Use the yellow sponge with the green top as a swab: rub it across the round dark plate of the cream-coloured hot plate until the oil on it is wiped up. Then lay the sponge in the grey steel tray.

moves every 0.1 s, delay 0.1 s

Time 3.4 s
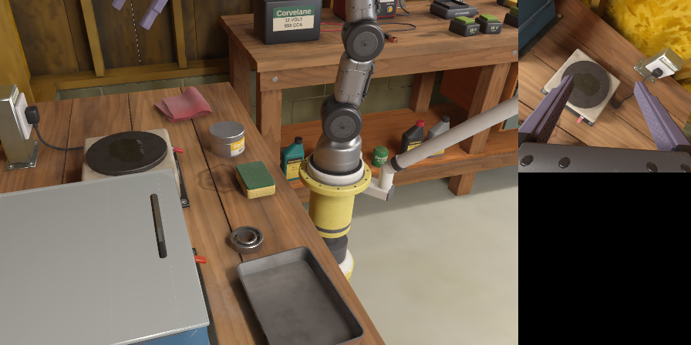C534 R443559468446578469429478567080e548527484

hold
R502503499497502501500
R506507497492505501500
R510513495486510502500
R514518493480516503500
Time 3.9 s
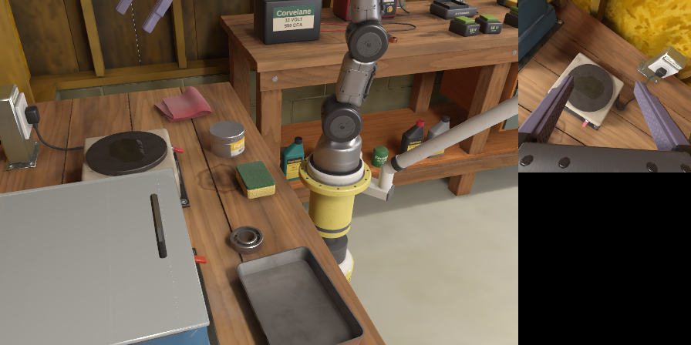C534 R445561467443574465434483573080e551527484

R518522492477519503500
R519523492476520503500
R519524493476520502500
R520525493477521501500
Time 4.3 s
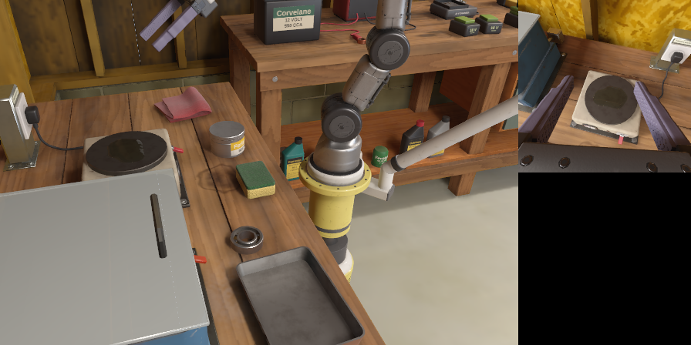C534 R452571464429558461458510590080e568530482

R521527493478522500500
R523529493478521499500
R522528495481518498500
R518523496487513496500
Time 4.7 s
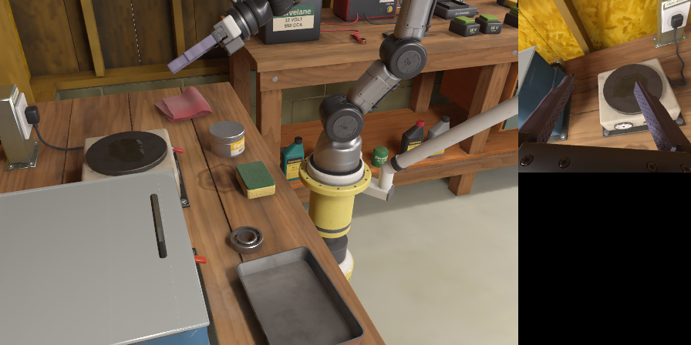C534 R462583460417546468488542590080e583536486

R514519496490510496500
R513517496491509496500
R512516496492509496500
R509513497494507496500
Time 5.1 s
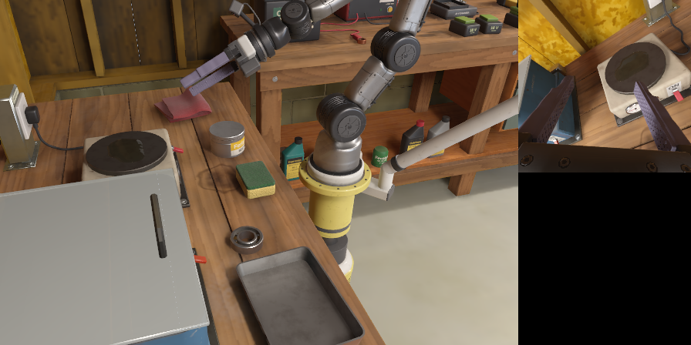C534 R469591459415546474505556583080e587536494

R508511498497505496500e498503512
R508510498498504496500e498506512
R509513497498504495500e496504512
R508512498497504495500
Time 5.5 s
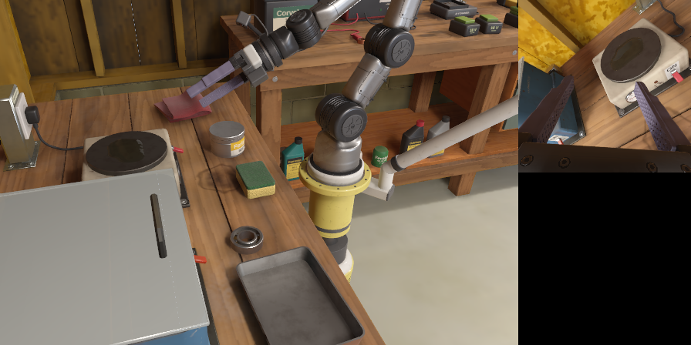C534 R472597458416549478515560579080e585536501

R507509498497504496500
R508509497497504497500
R508510497497503497500
R509513498498505495500
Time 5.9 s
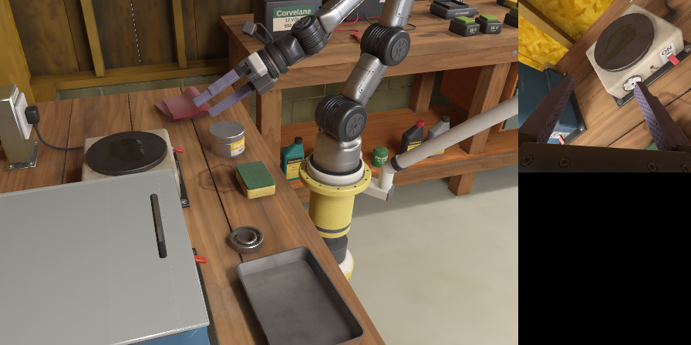C534 R476601457417553481523562575080e582536505

R516523497500509489500e475499514
R525532495502513485500e464499511
R528536495506516483500e454494495
R528535497512518482500
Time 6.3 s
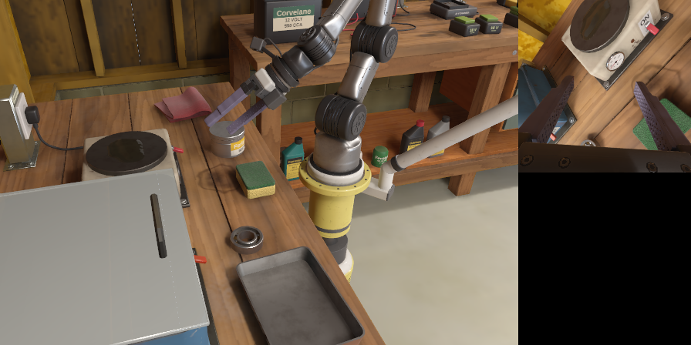C534 R484612455426567494545555570080e572536510

R527531499517519483500
R525527500520520485500
R522523501521521488500
R521520502521521490500
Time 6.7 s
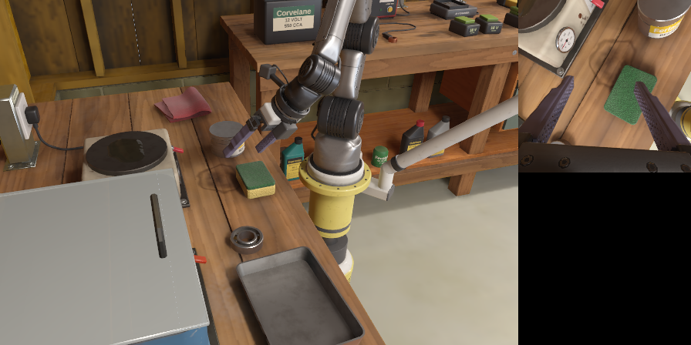C534 R496625455448578534575523562080e553531490

R517516501518517492500
R512511500513513494500
R506506500507508497500
R502502501503503499500
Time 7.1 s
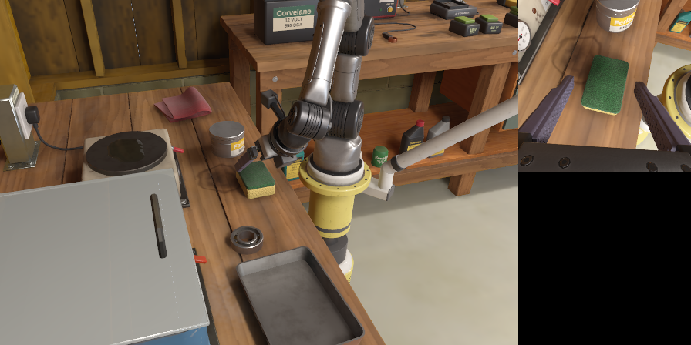C534 R503631455468571562589501545080e542533464

hold
hold
R498508503
R497516507
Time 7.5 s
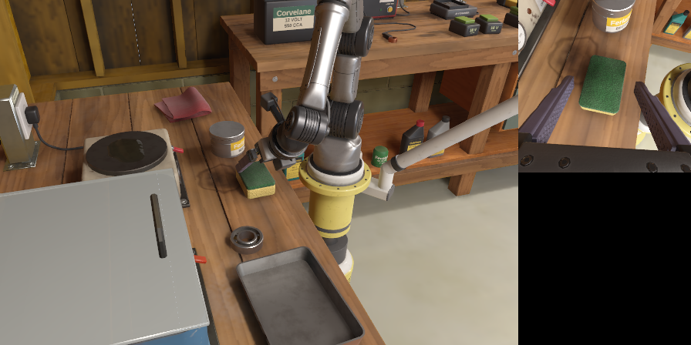C534 R503632455469570564590500544080e541534461

R496522510
R495525511
R495522510
R497515507
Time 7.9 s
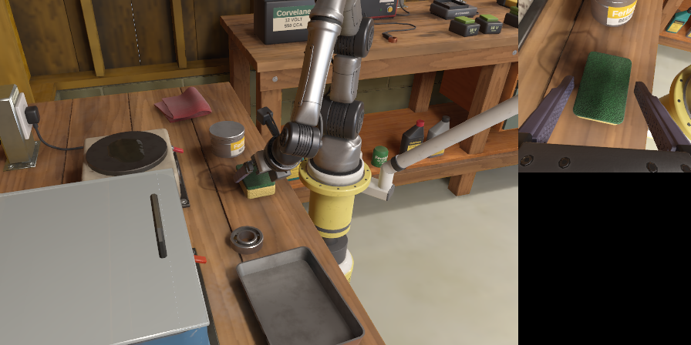C534 R501642460469570564590500544080e538537457

R498507503
R500502501
hold
hold
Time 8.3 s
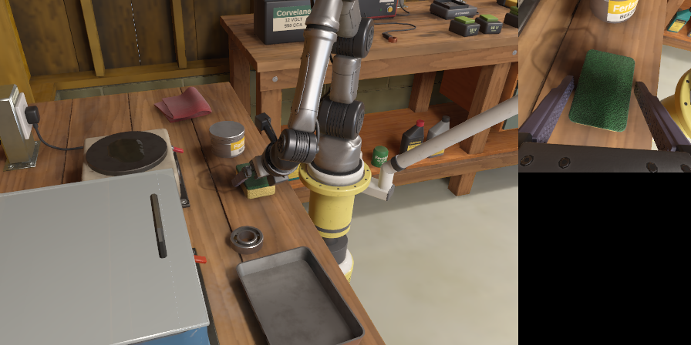C534 R500645461469570564590500544080e536539455

R500500500500500500474
hold
hold
hold
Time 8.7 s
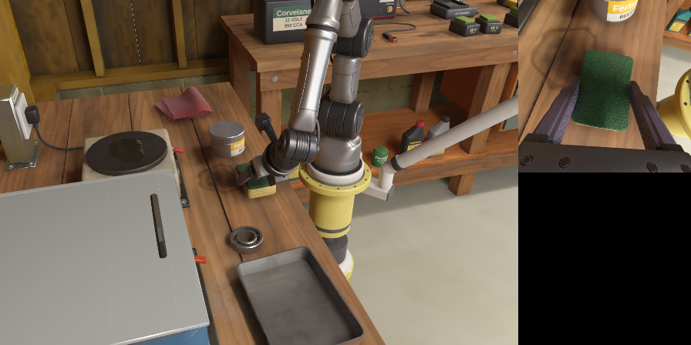C534 R500645461469570564590500544055e536539455

hold
hold
R494492500500496500497
R487481501500492500496
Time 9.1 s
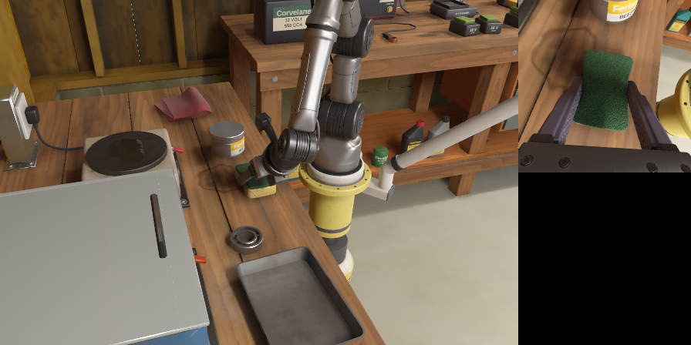C534 R500644461468570564589500545054e536539455

R480469502500488500500
R474460502500485500497
R469459502500483500500
R465462503500482500500
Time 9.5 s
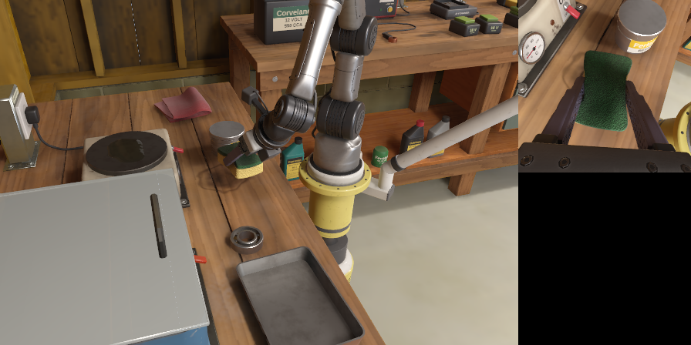C534 R490630462456571556579500562050e541533468

R462468504500482500500
R459474504500482500497
R455482504500482501496
R452489504501481501500
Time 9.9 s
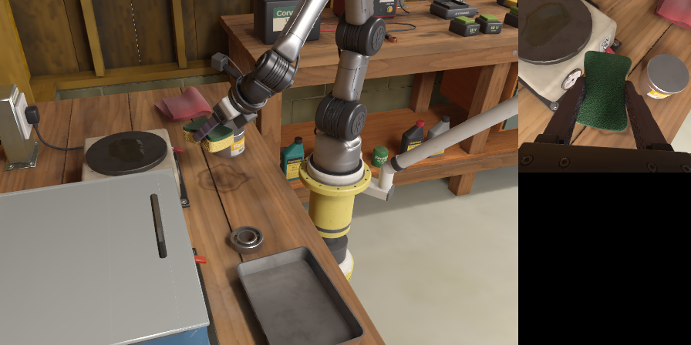C534 R473617464443571541559500581047e547529481

R449495504501481501500
R447500504500482500500
R447503505500483500500
R451504504500484501500
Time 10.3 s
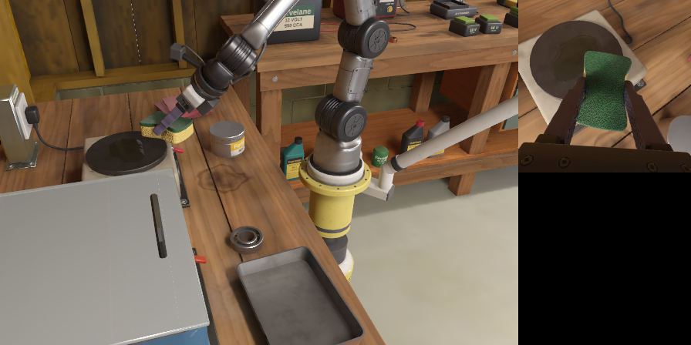C534 R450615466434571525535499594047e545529481

R465510502499488500500
R480517501499493500500
R492519500
R498516499
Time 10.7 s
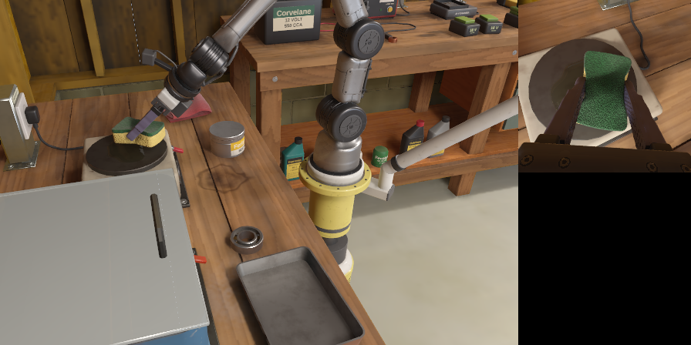C534 R437620467431571514520500598047e535531478

R500509499
hold
hold
R498502492
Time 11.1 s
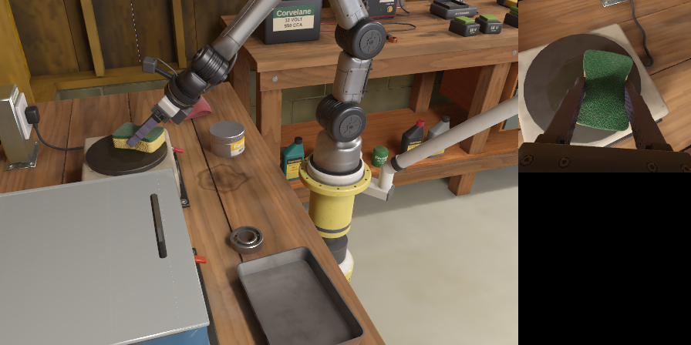C534 R436622467430570514520500598048e533533478

R495502485
R494501480
R494501477
R493502476
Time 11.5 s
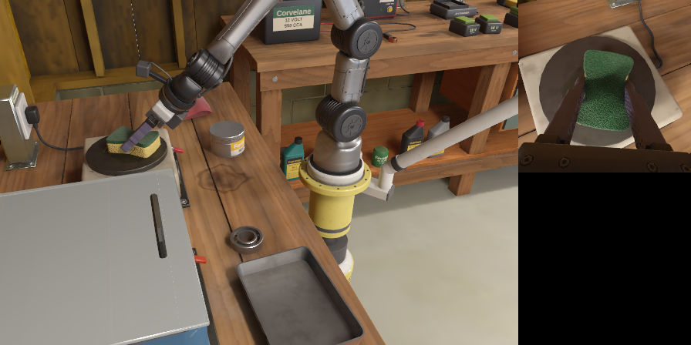C534 R434622460430570514520500598047e531533475

R492502477500499500500
R488501483
R485501490
R484501499
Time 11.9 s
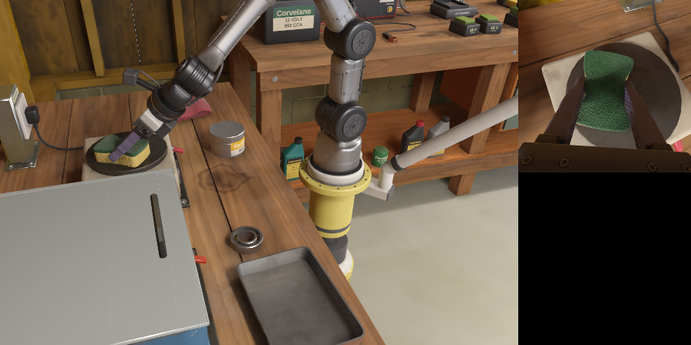C534 R430622452430570514519500598047e526534471

R485501509
R494501519
R503501526
R508502529
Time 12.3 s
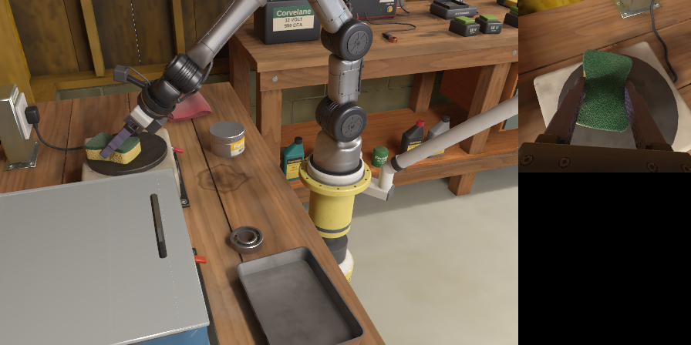C534 R426622457430570514519500598047e523535471

R510501529
R512501524
R512502517
R509502502
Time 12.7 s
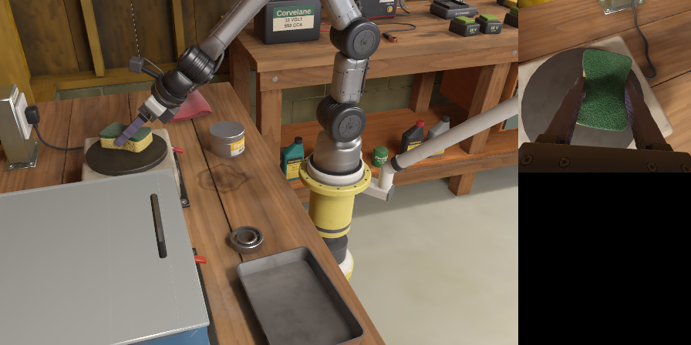C534 R430622468430570513519500598047e528533477

R505501487
R498501476
R492501470
R490501467
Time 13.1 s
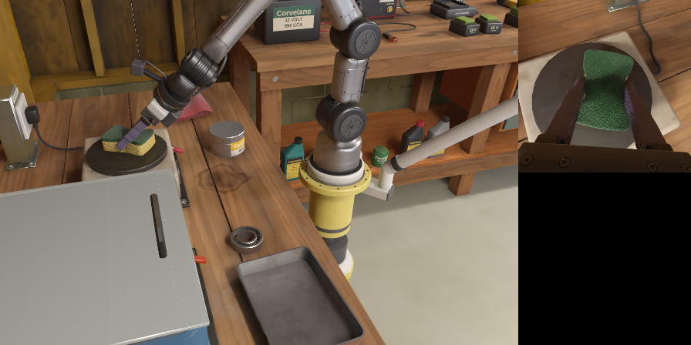C534 R431623462430570514520500598047e529533476

R491500468
R497492473
R503484479
R506480486
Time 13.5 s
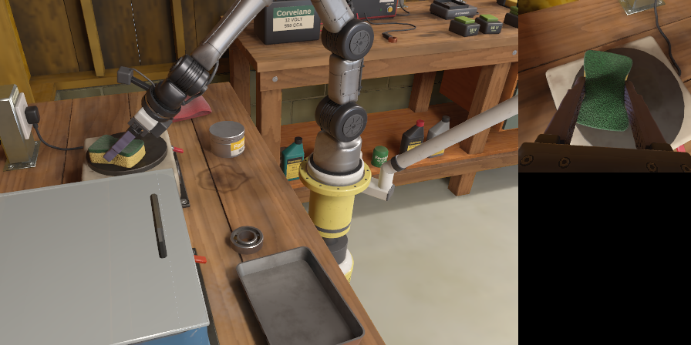C534 R429620450431571514520499598047e524534470

R507482491
R504488495
hold
hold
